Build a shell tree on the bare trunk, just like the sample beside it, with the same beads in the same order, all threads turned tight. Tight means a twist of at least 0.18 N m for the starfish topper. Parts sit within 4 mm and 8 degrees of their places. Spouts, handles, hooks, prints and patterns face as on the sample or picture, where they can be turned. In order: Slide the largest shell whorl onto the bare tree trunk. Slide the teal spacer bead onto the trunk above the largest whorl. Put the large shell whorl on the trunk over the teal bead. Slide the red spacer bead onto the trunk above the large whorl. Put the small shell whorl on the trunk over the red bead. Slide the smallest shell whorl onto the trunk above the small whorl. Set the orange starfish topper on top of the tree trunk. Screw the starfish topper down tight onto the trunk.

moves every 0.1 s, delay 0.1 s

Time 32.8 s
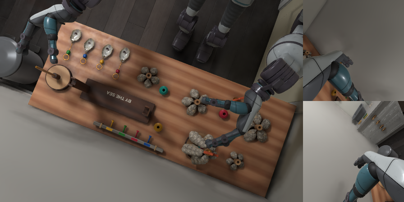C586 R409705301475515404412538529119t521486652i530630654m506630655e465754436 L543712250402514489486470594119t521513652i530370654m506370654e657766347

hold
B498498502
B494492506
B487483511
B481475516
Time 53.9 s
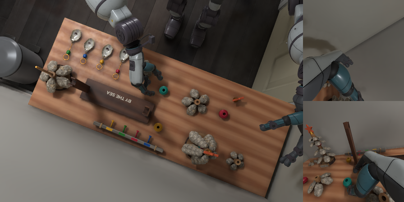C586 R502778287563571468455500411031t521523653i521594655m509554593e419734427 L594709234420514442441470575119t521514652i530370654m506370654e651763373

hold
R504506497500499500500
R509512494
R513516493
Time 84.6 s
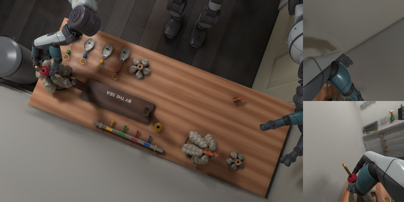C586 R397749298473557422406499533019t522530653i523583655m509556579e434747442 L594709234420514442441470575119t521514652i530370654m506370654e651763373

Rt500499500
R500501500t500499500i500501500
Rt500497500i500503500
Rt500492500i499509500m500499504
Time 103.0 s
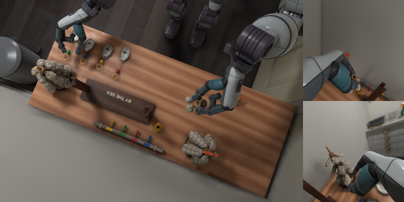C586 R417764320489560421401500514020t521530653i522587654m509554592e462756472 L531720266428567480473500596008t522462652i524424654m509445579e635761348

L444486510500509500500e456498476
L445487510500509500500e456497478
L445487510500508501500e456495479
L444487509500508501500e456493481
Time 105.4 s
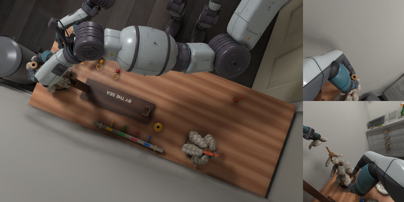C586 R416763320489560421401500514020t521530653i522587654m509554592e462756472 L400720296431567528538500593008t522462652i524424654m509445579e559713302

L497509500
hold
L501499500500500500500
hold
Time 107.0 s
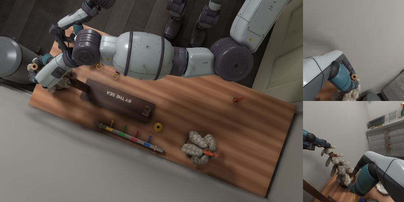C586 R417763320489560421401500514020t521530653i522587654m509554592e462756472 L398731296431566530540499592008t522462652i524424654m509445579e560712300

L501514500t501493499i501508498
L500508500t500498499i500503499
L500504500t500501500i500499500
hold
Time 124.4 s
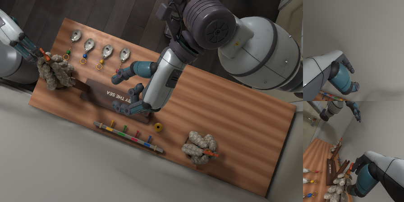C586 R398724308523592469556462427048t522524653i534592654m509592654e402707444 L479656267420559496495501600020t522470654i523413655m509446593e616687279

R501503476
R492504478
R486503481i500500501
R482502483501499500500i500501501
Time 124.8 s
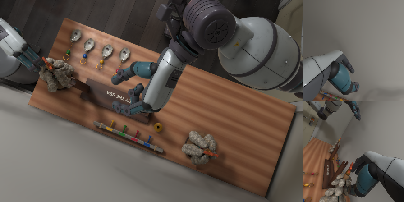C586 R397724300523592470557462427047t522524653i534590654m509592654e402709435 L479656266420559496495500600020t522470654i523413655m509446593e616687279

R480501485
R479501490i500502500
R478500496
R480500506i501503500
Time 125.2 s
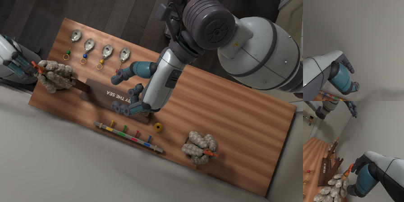C586 R389724295524592471557462427047t522524653i533590655m509592654e402709427 L479656266420559496495500600020t522470654i523413655m509446593e616687279

R483500514500500501500i500502500
R490500520i500501500
R498500522
R508501521500499500500e499495526
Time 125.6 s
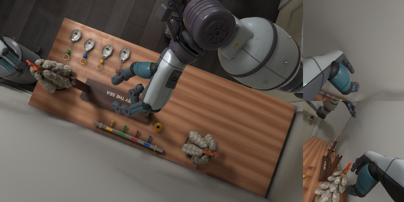C586 R383724301523593470558462427048t522524653i534593655m509592654e401707432 L479656266420559496496501600020t522470654i523413655m509446593e616687279

R515500519
R519500517i500498500
R521501514
R522500509
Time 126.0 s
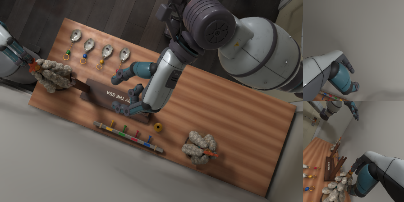C586 R389725308523593471558462428048t522524653i533592655m509592654e401706442 L479656266420559496496500600020t522470654i523413655m509446593e617687279

R522500502500499500500
R521501493m500502501
R518501485
R511501479m500503501
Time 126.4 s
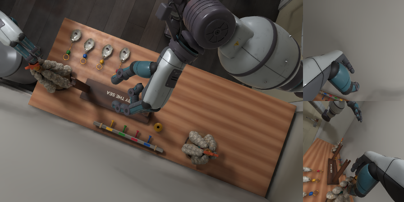C586 R397724309523593471558462428047t522524653i533592655m509591654e402707443 L479656267420559496495501600020t522470654i523413655m509446593e616687279

R502501477
R492500478500499500500
R486500481m500503501
R482500483
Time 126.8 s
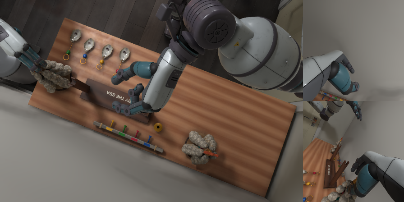C586 R397725300524593471559462429048t522524653i533592655m509592654e402709433 L479656267420559496495501600020t522470654i523413655m509446593e616687279

R480501485500500500500
R478501489
R478502494
R485502499m499500500
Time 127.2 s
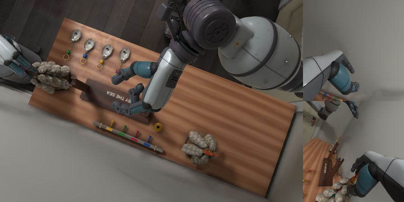C586 R390724295525592471559462429049t522524653i533592655m509595655e402709425 L479656266420559496495501600020t522470654i523413655m509446593e616687279

R493501500m499499500
Rm499498499
hold
hold
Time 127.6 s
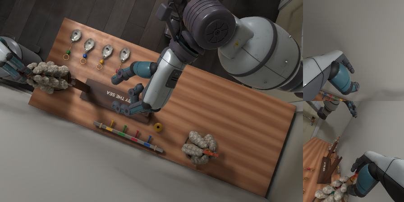C586 R387724295524592471559462429049t522524653i533592655m509594654e402709424 L479656267420559496495501600020t522470654i523413655m509446593e616687279

R492501506m500499500
R486501513e496494509
R488501520500500500500m500498500e496493517
R497501522
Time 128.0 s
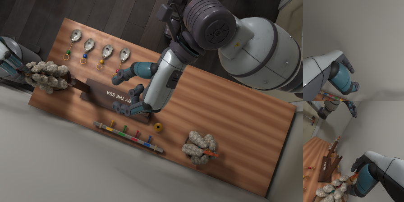C586 R384724298524593471559462429049t522524653i533592655m509594654e401707428 L479656266419559496495500600020t522470654i523413655m509446593e617687279

R506501522500499500500
R513502519
R517502517m500497500
R519501515
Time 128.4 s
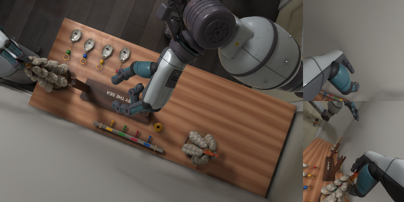C586 R387724306524592470560462430049t522524653i533592655m509595654e401706438 L479656267419559496496500600020t522470654i523413655m509446593e617687279

R521501511m500496500
R522502505
R521501496501499499500m500495500
R519501488
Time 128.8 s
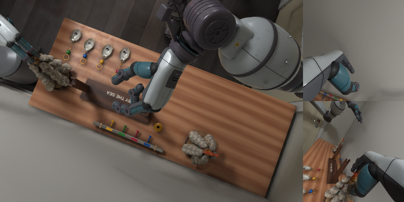C586 R395725310524593471560462430049t522524653i533592655m509593655e401707443 L479656267420559496496500600020t522470654i523413655m509446593e617687279

R512500481
R504500478m500497499e499503479
R495499478m500501500
R488500480m500503500
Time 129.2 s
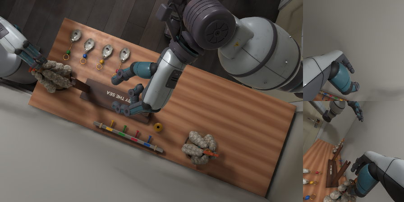C586 R399725302525593472561462430047t522524653i533592655m509590654e401708435 L479656266420559496495500600020t522470654i523413655m509446593e616687279

R483500483499499500500
R481500485
R479500489
R478500494
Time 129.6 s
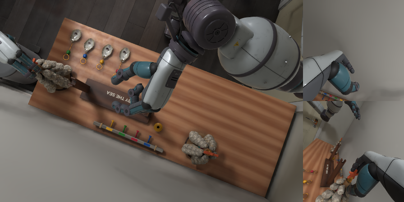C586 R392725295526592471561462431048t522524653i533592655m509593655e402709425 L479656266420559496495501600020t522470654i523413655m509446593e616687279

R479500503
R480500512
R486500519500500501500
R494501522
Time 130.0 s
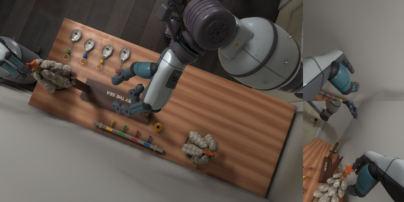C586 R384725297525592471561462431049t522524653i534594655m509593655e401707425 L479656266420559496495500600020t522470654i523413655m509446593e616687279

R504501522
R512501520501499500500i500496500e498496526
R517501518i500495499
R519502517
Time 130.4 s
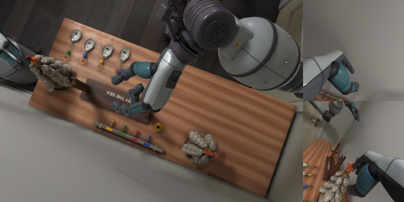C586 R386725305525593472562462431050t522524653i534595655m509593655e400706436 L479656266420559496496500600020t522470654i523413655m509446593e616687279

R521502512i500495499
R523503507
R523503498500499500500
R521504489
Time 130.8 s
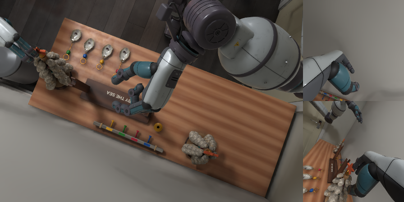C586 R394724310525593472562462431048t522524653i533592654m509593655e401706442 L479656267419559496496500600020t522470654i523413655m509446593e616687279

R514503481
R507502477i501499501
R497501477500499500500i501500501
R491502479
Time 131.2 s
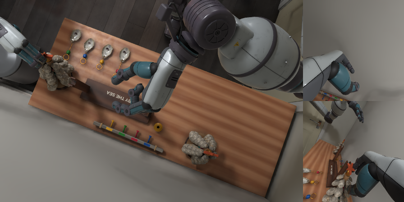C586 R398725303525593472562462432047t522524653i534590654m509593655e402709434 L479656266420559496495500600020t522470654i523413655m509446593e616687279

R486500482i500502501
R483501483
R480500488i500502500
R480499492i500502500
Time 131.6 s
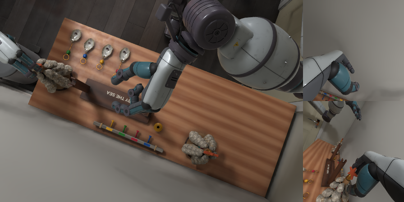C586 R392725295526592472563462432048t522524653i534591655m509593655e402709424 L479656267420559496495501600020t522470654i523413655m509446593e616687279

R486490496
R494481498t500502500i500497500m500498500e495489495
R500476500t500506500i500493500m500494500e494487498
R502476501501499501500t500509500m500491500
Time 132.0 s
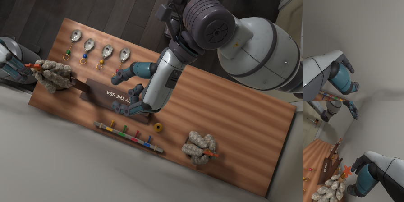C586 R387720294526593472563462432046t522525653i534591655m509591655e400705421 L479656266420559496495501600020t522470654i523413655m509446593e616687279

R508483500505497505500t500510500i500493500m500494500
R513490499510495509500t500504500i500493500m500495500
R517494499513494512500t500504500m500495500
R517495500513494513500t500505499i500496499m500496499
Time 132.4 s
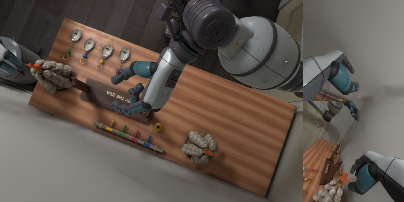C586 R391715294519597482569474432028t522534654i534581655m509583655e398700417 L479656267420559496495501600020t522470654i523413655m509446593e616687279

R517495501512494513500t500501500i500499500m500499500
R516495501511494512500t499500500m500499500
R510497501508496508500i500501500
hold
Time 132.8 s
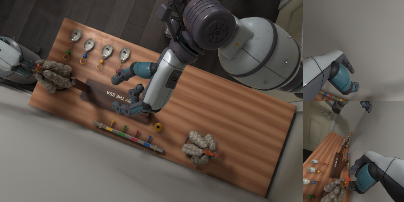C586 R397713295502600498577498436023t521536653i534580655m509580654e397695412 L479656267420559496495501600020t522470654i523413655m509446593e616687279

hold
hold
hold
R501499500500507500500
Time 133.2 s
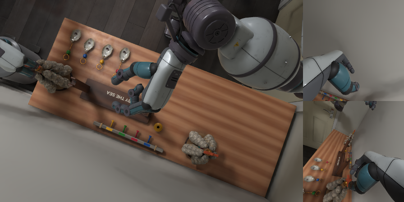C586 R397713296500600500577500436023t521536653i534580655m509580654e397695411 L479656266420559496495500600020t522470654i523413655m509446593e616687279

R501500499500514501500
R500500500499518501500
R500499501499519500500
R500499501499519500500
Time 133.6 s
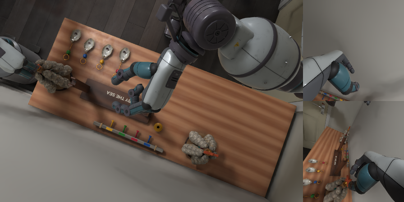C586 R397713295499600500566500425023t521536653i534580655m509579654e397695416 L479656266420559496496500600020t522470654i523413655m509446593e616687279

R500500500499518500500
R500500499499518500500
R501500499500518500500m500501500e497495516
R500500500500518500500
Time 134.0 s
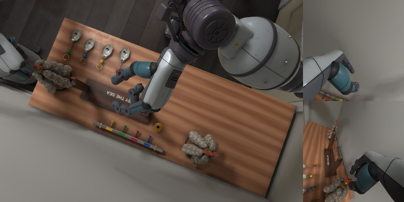C586 R397712295500600500542500409023t521536653i534580655m509580654e395694424 L479656266420559496496500600020t522470654i523413655m509446593e616687279

R500500500499518500500
R500499500499518500500
R500500500500518500500
R501500500500518500500 L500500500
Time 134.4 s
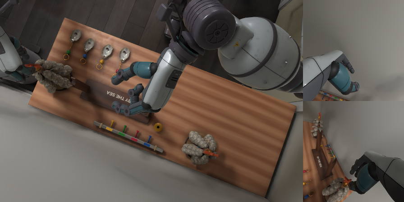C586 R397712295500600500517500401024t521536653i534580655m509580654e394692428 L479656267420559496496501600020t522470654i523413655m509446593e616687279

R500501499500517500500
R500509500499511500500
R500518500t500502500i500498500m500498500
R500523501t500506500i500495500m500495500
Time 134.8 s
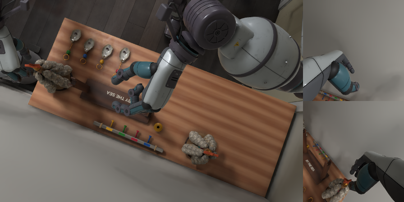C586 R397715295500600500498500400024t521536653i534580655m509580654e395693431 L479656266420559496495500600020t522470654i523413655m509446593e616687279

R500520500i500495500m500495500
R500514500t500505500i500494500m500495500
Rt500505500i500494500m500495500
Rt500505500i500494500m500495500
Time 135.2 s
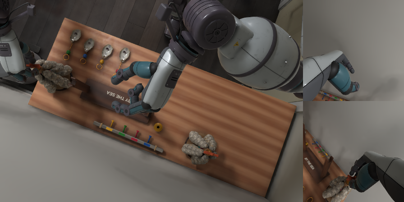C586 R397722295500600499498499400011t521542653i534573655m509574655e395695432 L479656267420559496495500600020t522470654i523413655m509446593e616687279

Rt500505500i500494500m500495500
Rt500500499i500494500m500495500
Rt501507497i499496498m500497498
R500501500t503522492i497490495m499492495
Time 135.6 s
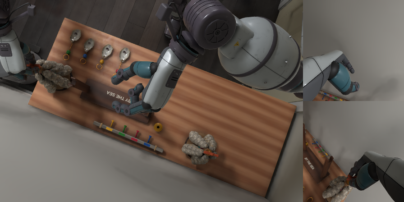C586 R397721295500600499498499400005t521543654i534568656m509569655e395695432 L479656267420559496495501600020t522470654i523413655m509446593e616687279

Rt504535486i496485493m499487492
Rt505537483i496483492m498485492
Rt505536484i497482492
hold
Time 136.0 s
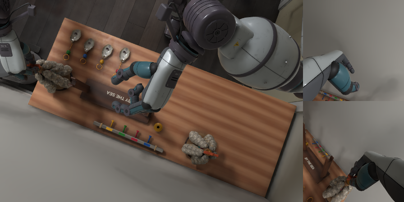C586 R397722295500600499498499400001t521547653i532568655m508569654e395695432 L479656267420559496495501600020t522470654i523413655m509446593e616687279

R500504500500505500500
R500512500500512500500
R500515500501517501500
R500515500501520500500
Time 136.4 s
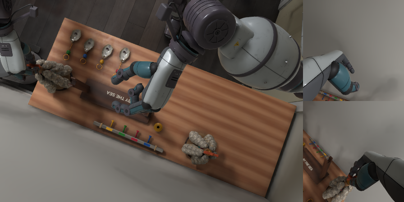C586 R397722295500600499487499401001t520547653i535567654m507569654e396695433 L479656267419559496496501600020t522470654i523413655m509446593e616687279

R499515499501521500500
R499515499501521500500
R500515500501521500500
R499515499501521499500
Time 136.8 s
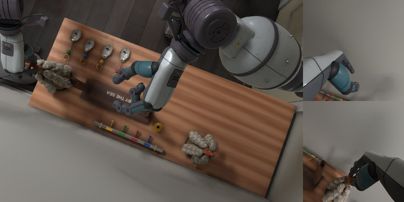C586 R397722295499600499460498408001t520547653i535567654m507569653e396698431 L480656267419559496495500600020t522470654i523413655m509446593e616687279

R499515499501522499500
R499515499502524500500e505511485
R500515499502526500500
R500515499502526500500
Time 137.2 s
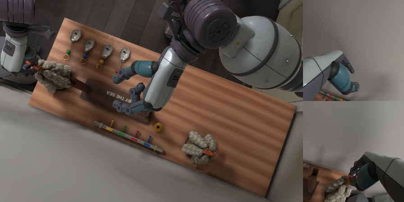C586 R397722295499600499433499426001t520547653i535567654m507569653e398701425 L480656267419559496495501600020t522470654i523413655m509446593e616687279

R500515499501526500500
R499515499501526500500
R499515499501527499500
R500515499502527499500
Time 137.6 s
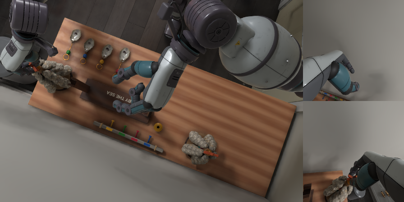C586 R397722295499600498411499454001t520547653i535567654m507569653e402707415 L480656267419559496495501600020t522470654i523413655m509446593e616687279

R500515499502527500500
R500515499502526500500e508507474
R501514498502524500500e495484481
R500514498502520499500e482458489
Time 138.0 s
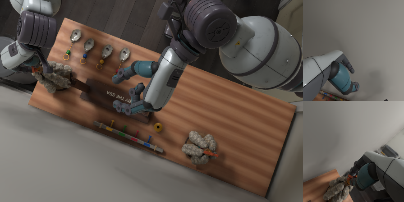C586 R397722295499600499401499489001t520547653i535567654m507570653e404707405 L480656267419559496495501600020t522470654i523413655m509446593e616688279

R500514499501517499500e478446494
R499515500501514499500e484454495
R499515500501509499500e492476497
hold
